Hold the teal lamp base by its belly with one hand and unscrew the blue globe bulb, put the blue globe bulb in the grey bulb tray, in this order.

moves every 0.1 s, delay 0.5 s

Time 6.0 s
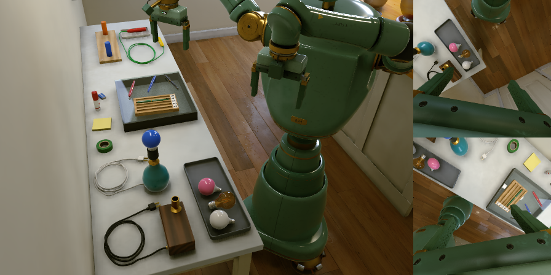C539 R470635535500600501412499548110e492582604 L544631449500600500588500452110e615591450

hold
R500503498499500500500 L498503501500507501500
R499509495497500501500 L493507503500517503496
R498520490495499502500 L486514505500531505500
R496530484492498504500 L481520507499544507500
R495537480489498505500 L478523509497552509500
R495540478488498505500 L477523509495554510496
R495541477487498505500e480543504 L477523510494553510500
R495541476487498506500e483541503 L477523509492553510497e485547497
R495541476487498506500 L477524509490553510500e484550502
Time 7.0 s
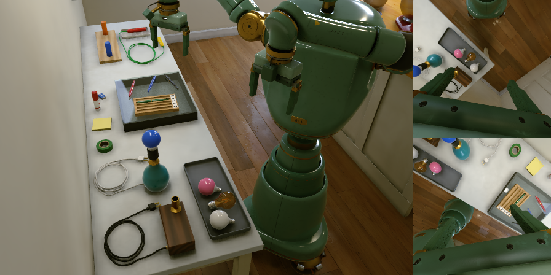C539 R469642531497600494411500547110e487589605 L539636451494600501560505420106e613600447

R495541476488498506500 L478524509489552510500
R495541477488498506500 L478523509487552511500
R495541477487497506500 L478523509485552511495
R495541477487497506500 L478523509484551511500
R495541478488498506500 L477523510482550512500
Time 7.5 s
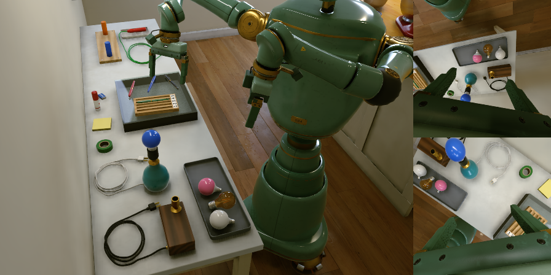C539 R466664519488595472410502543110e478609607 L527648455478597504467496406099e606623445

R495541478488498506500 L477523510480550512500
R494540478487498506500 L478522510479550512496
R494540478487498506500 L478522509478549513500
R495540478487498506500 L478523509476548513497
R496540478488498506500 L477523510474547513500
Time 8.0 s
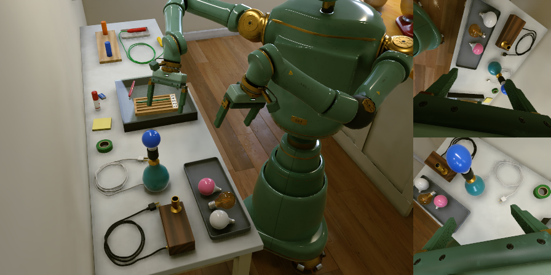C539 R464686506482585451407502538110e474621603 L515661460463593507410465474094e599645451

R495538480489498505500 L477522510473546514500
R496531484490498504500 L480519508476539513500
R498522490493499503500 L486514506480530510500
R499512495496500502500 L492508504487518506500
L497503502494508503500
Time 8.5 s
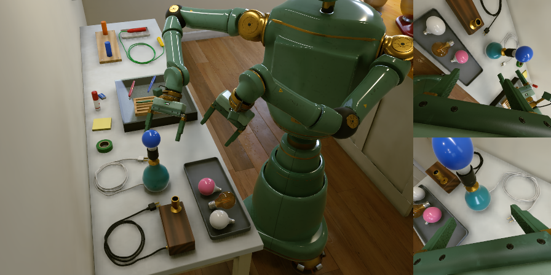C539 R461707494477570433406501533110e470638597 L503673465449586509439456566087e596658459

hold
R499500501
hold
R499502496 L501500500499501500500
R499506489 L501499499497504500500
